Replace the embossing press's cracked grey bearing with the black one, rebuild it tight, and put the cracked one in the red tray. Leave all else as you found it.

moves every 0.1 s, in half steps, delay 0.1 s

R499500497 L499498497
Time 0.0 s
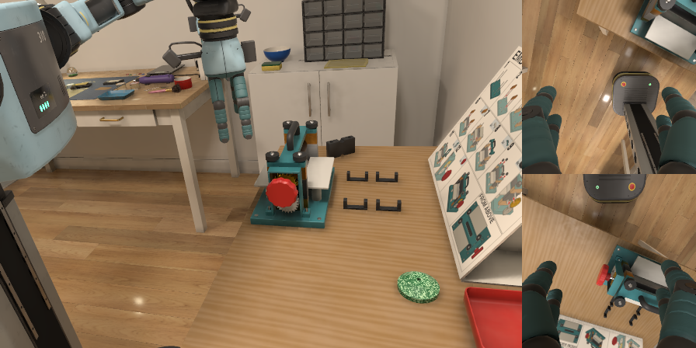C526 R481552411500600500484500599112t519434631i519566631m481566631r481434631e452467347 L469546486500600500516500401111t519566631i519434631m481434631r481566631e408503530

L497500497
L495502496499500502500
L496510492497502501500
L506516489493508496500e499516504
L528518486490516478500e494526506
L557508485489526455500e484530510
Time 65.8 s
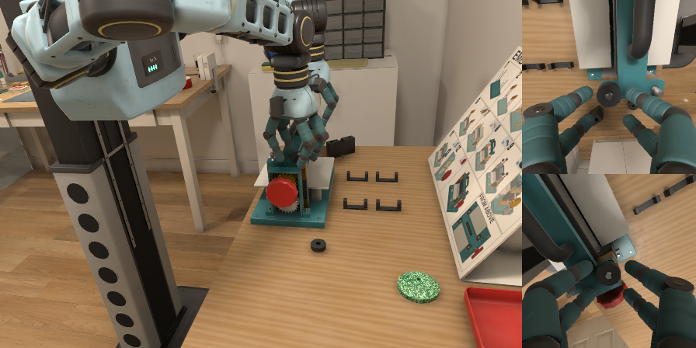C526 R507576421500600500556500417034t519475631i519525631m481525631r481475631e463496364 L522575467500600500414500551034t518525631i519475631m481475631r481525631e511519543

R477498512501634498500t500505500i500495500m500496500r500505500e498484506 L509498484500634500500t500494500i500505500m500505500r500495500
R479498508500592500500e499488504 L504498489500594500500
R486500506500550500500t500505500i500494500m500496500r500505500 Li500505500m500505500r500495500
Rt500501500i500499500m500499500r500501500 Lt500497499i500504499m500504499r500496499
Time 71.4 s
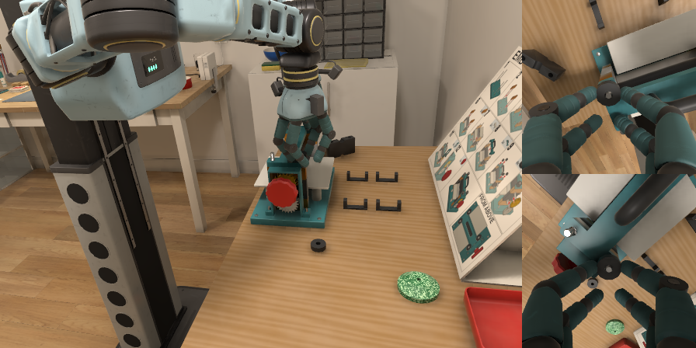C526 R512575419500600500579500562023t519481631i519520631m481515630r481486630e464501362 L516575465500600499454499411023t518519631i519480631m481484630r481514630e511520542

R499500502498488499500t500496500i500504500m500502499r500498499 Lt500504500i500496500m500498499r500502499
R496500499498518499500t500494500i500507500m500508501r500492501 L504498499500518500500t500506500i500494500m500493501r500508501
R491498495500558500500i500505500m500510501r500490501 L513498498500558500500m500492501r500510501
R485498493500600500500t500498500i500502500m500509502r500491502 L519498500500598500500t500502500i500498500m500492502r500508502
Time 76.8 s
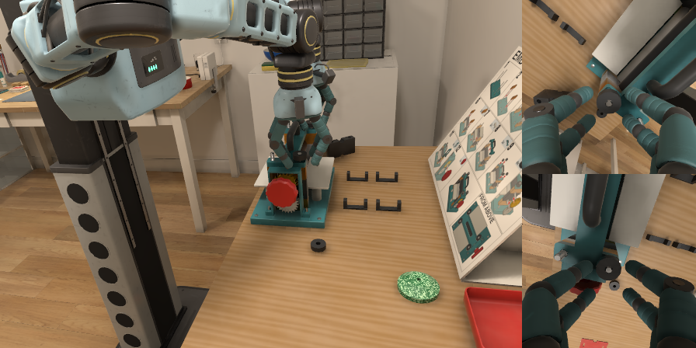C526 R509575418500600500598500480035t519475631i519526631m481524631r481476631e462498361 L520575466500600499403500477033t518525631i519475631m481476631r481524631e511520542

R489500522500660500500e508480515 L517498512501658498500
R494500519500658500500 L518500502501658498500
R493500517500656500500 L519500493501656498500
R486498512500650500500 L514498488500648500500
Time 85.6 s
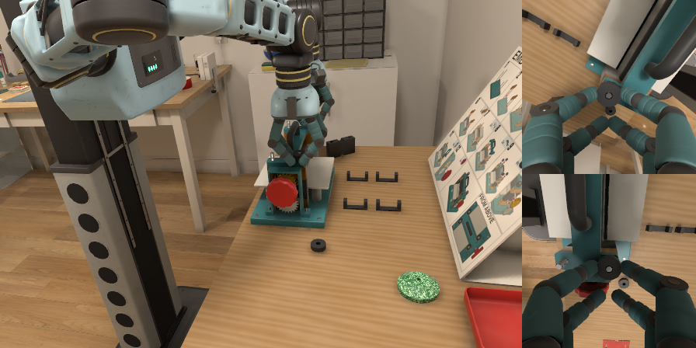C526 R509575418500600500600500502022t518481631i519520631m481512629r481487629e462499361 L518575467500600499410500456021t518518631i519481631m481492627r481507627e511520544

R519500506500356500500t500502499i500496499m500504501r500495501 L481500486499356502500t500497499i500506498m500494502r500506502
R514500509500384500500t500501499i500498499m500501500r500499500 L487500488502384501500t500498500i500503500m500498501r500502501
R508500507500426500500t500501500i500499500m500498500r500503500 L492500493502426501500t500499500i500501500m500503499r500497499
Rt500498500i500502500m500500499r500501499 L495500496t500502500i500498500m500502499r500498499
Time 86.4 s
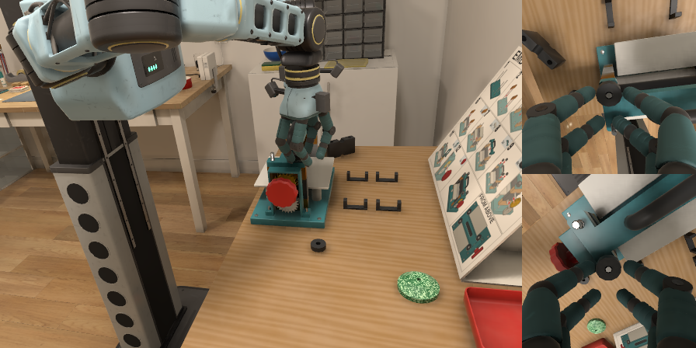C526 R512575419500600500579500561034t519475631i519526631m481519630r481480630e464501362 L517575465500600500454500411033t518525631i519475631m481484629r481516629e511520542

R479498493500630500500r500496501e489486494 L518498502498630499500m500492502r500508502e501490498
R475500498500646500500i500499500m500503501r500497501e490482497 L513498506500648500500
R477498505500656500500m500502501e495480503 L511498512501654498500
R481498513500658500500e500482506 L512498514499658497500m500498500r500502500
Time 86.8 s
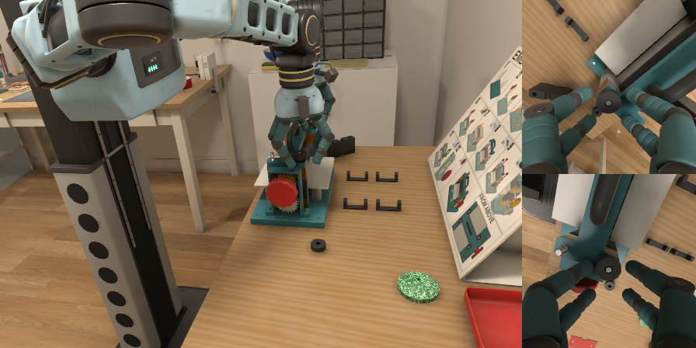C526 R509575418500600500600500491035t519475631i519526631m481524631r481476631e462498362 L519575466500600500406500466034t518525631i519475631m481476631r481524631e511519542

R488498519500660500500e506484513 L517500514499658497500
R493500521500660500500e510484516 L518500508500658500500
R495500517500660500500e508484515 L519500500500658500500
R489500513501654498500e504480514 L516498490500654500500
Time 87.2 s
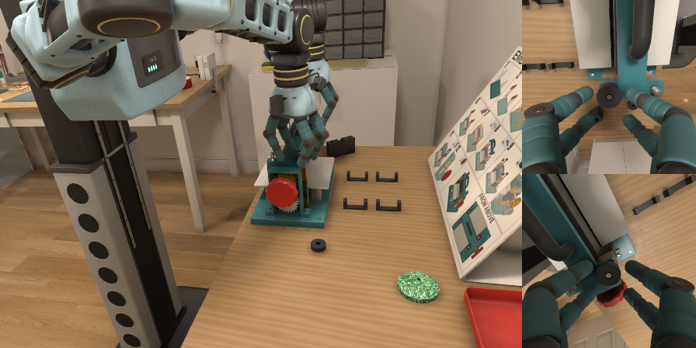C526 R507575421500600500556500417034t519475631i519525631m481525631r481475631e463495364 L522575467500600500414500550034t518525631i519475631m481475631r481525631e511518543

R481498513501644498500 L513498485499644497500
R478498510500614500500t500505500i500495500m500495500r500505500 L509498486499614497500t500495500i500506500m500504500r500496500
R483498507500570500500 L503498490501572498500
Rt500505500i500495500m500495500r500505500 Lt500495500m500504500r500496500
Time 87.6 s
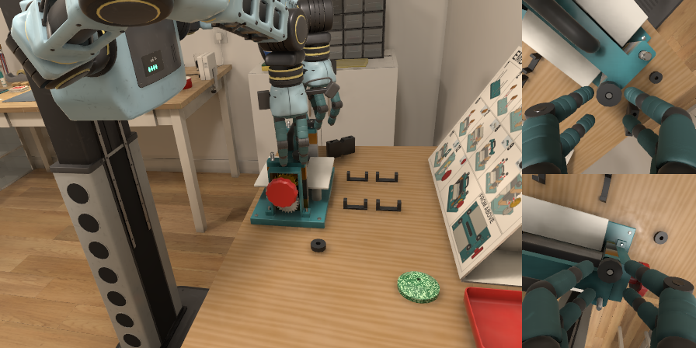C526 R505575423500600500492500400028t519478631i519522631m481522631r481478631e463493365 L524575465500600499464501593027t518522631i519478631m481477631r481523631e511518541

R495500503500512500500t500504499i500494498m500494498r500506498 Lt500497500i500503500m500504500r500496500
Rt500512496i500482493m500482493r500518493 L498500499500502500500t500493498i500511496m500510497r500490497
Rt500517493i500475489m500475489r500525489 L497500501t500486494i500523490m500521491r500479491
Rt500515494i500477490m500480491r500520491 Lt500481492i500529486m500526488r500474488
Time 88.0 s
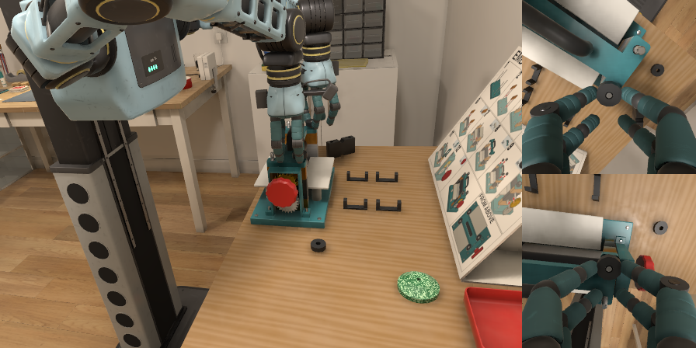C526 R505575423500600500487500401021t519482630i519519630m481508626r481493627e463493365 L524575465500600500469500595021t518519631i519482631m481487628r481513629e512518540

Rt500513496i500479492m500491497r500509497 Lt500485494i500524490m500515493r500484493
R498498499500492500500t500508498i500485496m500499501r500501501 L497498501500494500500t500488496i500520492m500504499r500496499
R498498493500460500500t500506499i500488497m500501502r500499502 L496498507500462500500t500491497i500516494m500500501r500500501
R498498487500422500500t500505499i500491498m500504502r500496502 L492498512500422500500t500493498i500513496m500497502r500503502
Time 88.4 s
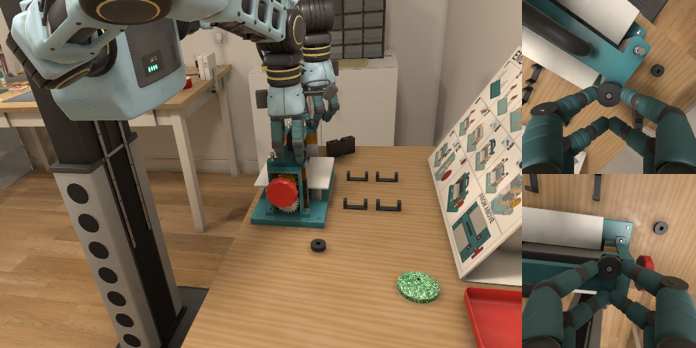C526 R505575423500600500492500400021t519482631i519519631m481507627r481493627e463493365 L524575465500600500465500594020t518518630i519482631m481493626r481506626e512518541

R502498482500384500500t500503499i500493498m500505502r500495502 L487498515500384500500t500494499i500510497m500495502r500505502
R506498481500362500500t500503499i500495498m500506501r500494501e494516486 L482498515500360500500t500496499i500508498m500494502r500506502
R511500480500348500500t500502500i500496499m500506502r500494502e495516488 L479498514500350500500t500497499i500507498m500493502r500507502
R514500483500344500500i500497499m500505501r500495501e499516491 L475500511499344502500t500497499i500506498m500494502r500506502
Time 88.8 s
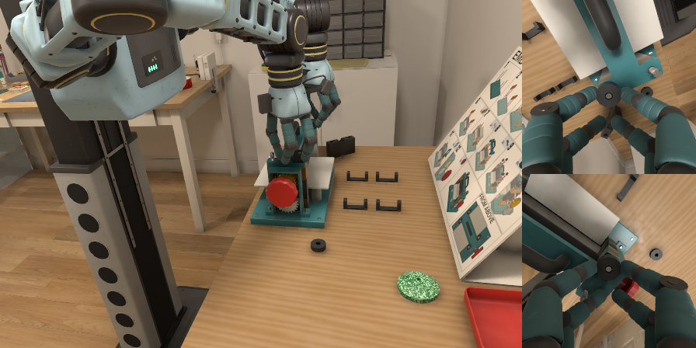C526 R505575420500600500557500418022t519481631i519519631m481513629r481488629e462495362 L522575467500600500413500549022t518519631i519481631m481488628r481512628e511519543

R517500487500340500500e502518494 L473500504499342502500i500506499
R520500492500340500500t500502500i500498500m500503501r500497501e505518497 L475500500499342502500t501495499i500509497m500501500r500499500
R522500497500340500500e510518503 L475498494499342502500t501493498i500513496m500505498r500495498
R523500501501342498500e513518506 L478498491499342502500m500506498r500494498
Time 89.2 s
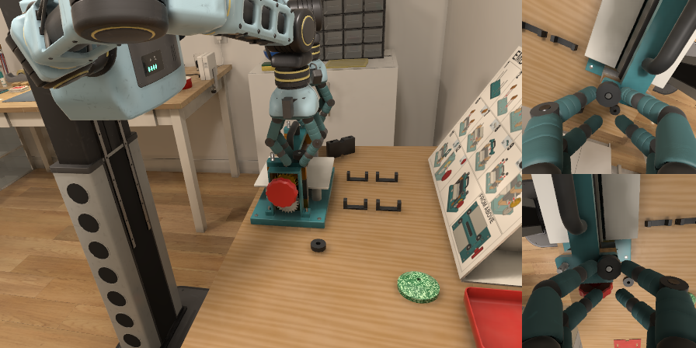C526 R509575418500600500600500492023t519481632i519520631m481516630r481484630e462498361 L519575468500600499406500466021t519519631i519481631m481486629r481514629e510519544

R521500507501350498500t500501499m500501500 L481498488501350503500i500512496m500504499r500496499
R517500507499366497500i500498499 L483500486502366501500t500495499i500508498m500501500r500499500
R510500507498406499500t500501500i500499500 L488500490502406501500t500498500i500503500m500498501r500502501
R504500506498448499500t500499500i500501500r500499500 L494500494500448500500t500501500i500499500m500497501r500503501
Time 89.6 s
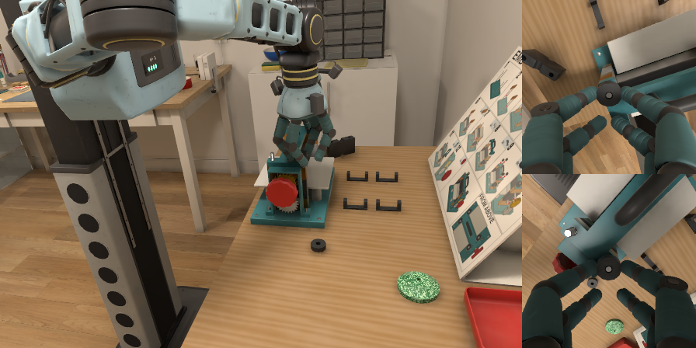C526 R512575419500600500579500562024t519480631i519520631m481517630r481484631e464501362 L516575466500600500455500411022t519519631i519481631m481489628r481510628e511520542

Rt500497500i500504500m500503500r500497500 L496500499t500503500i500497500m500495501r500505501
R497500501500500500500t500495500i500506500m500505500r500494500 L498500499500500500500t500505499i500495499m500493500r500507500
R492498498500538500500t500494500i500506499m500507500r500493500 L508500501500538500500t500506499i500494499m500491501r500509501
R487498494500578500500t500497500i500502500 L517498499500578500500t500503500i500496500m500491502r500509502
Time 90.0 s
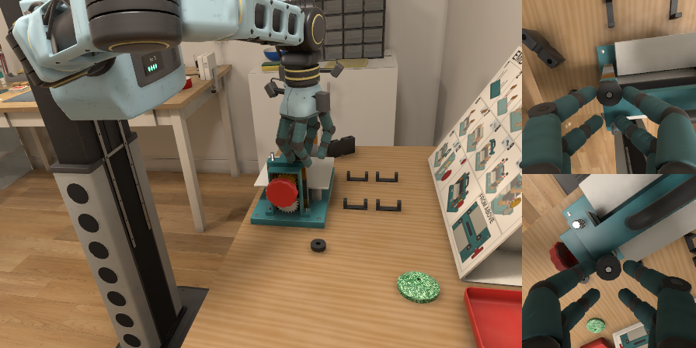C526 R512575419500600500576500565033t519476631i519525631m481521630r481479631e464501362 L516575465500600500459500409031t519524630i519477631m481483629r481517629e511520542

R482498492500616500500m500504501e489486494 L519498500498616499500i500498500m500493502r500507502
R478498495501640498500i500499500r500498500e487480494 L516498503498640499500r500505501e502492501
R477498501501652498500e492480499 L512498510499652497500
R478498510500658500500e497484503 L510498516499656497500m500498500
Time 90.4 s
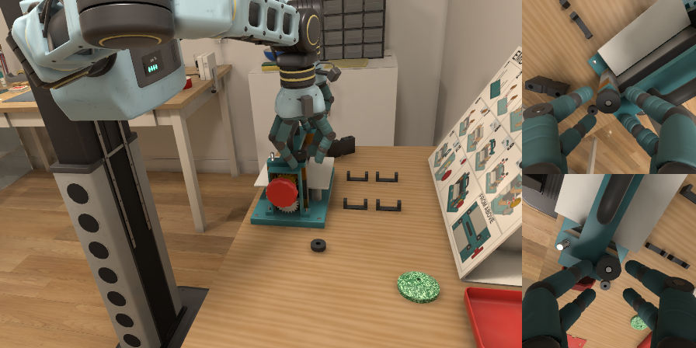C526 R509575418500600500600500502035t519474631i519525631m481525631r481476631e462498362 L519575465500600499410499457034t519525631i519475631m481477631r481524631e511519542

R484500516502660501500e503484509 L512498514499658497500
R491500520502660501500 L517500512500658500500
R494500519500660500500 L520500502501658498500
R493500517500656500500 L519500493501656498500
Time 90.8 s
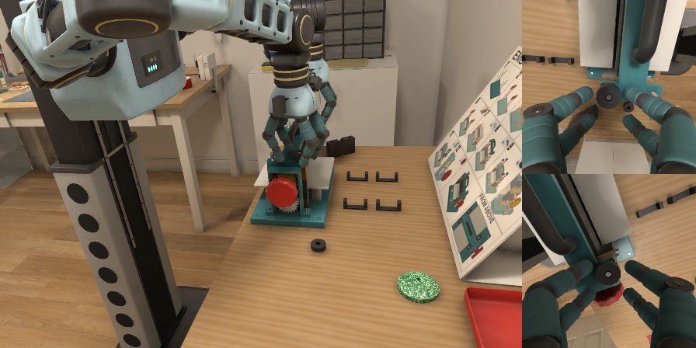C526 R508575421500600500565500424035t519474631i519525631m481525631r481475631e463496363 L522575467500600499409500541034t519525631i519475631m481475631r481525631e511519543

R485498514500648500500e504480514 L514498488501648498500
R477498512500634500500t499505500i500495500m500494500r500504500 L511498485500634500500t500495500i500505500m500504500r500496500
R480498508500594500500 L506498489500594500500
Rt500505500i500495500
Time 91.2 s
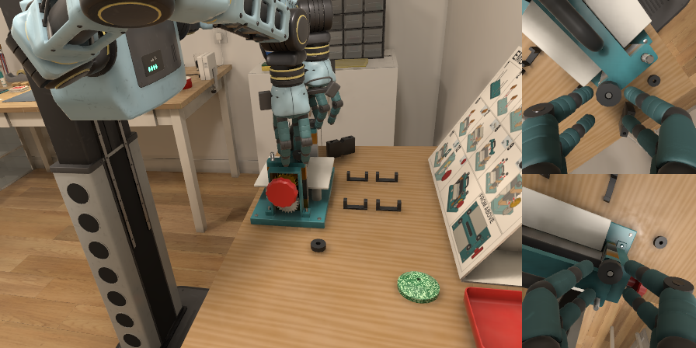C526 R505575423500600500496500400029t518478631i519523631m481521631r481478631e463493365 L524575465500600500461500592027t519521631i519478631m481477631r481522631e511518541

R493498502500520500500t500501499i500499499m500498499r500500501 Lt500497500i500504500m500504500r500496500
R496500499500500500500t500506498i500491497m500491497r500508498 L497500501500500500500t500493498i500511497m500511497r500489497
R497500495500464500500t500511496i500482493m500482493r500517494 L496500505500464500500t500483494i500526489m500525490r500475490
R499500489500422500500t500518493i500472488m500474488r500527488 L493500510500422500500t500477489i500534481m500532482r500468482
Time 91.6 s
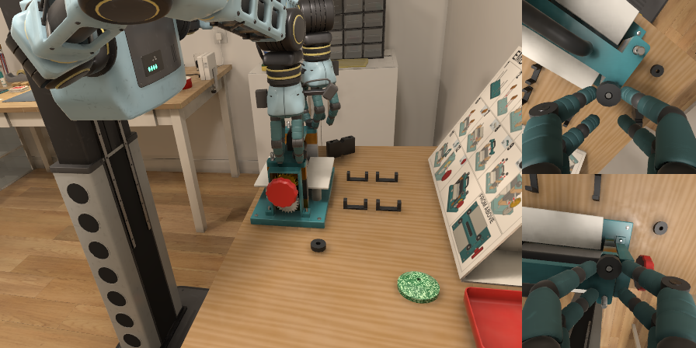C526 R505575423500600500491500400022t519481630i519519630m481513629r481484630e463493365 L524575465499600500465500594021t519518630i519481631m481488628r481512628e512519541

R501498484500384500500t500518493i500473488m500478489r500523489 L487498515500384500500t500482492i500528486m500520490r500480490
R504498480500360500500t500516494i500475490m500489495r500512495e492516485 L482498515500360500500t500485495i500523491m500508497r500492497
R511498480500348500500t500512496i500480493m500495498r500505498e495516488 L479498514500348500500t500489497i500517494m500502500r500498500e496498513
R514498481500342500500t500509498i500485495m500499500r500501500e499516491 L476498509500344500500t500492498i500513496m500499501r500502501
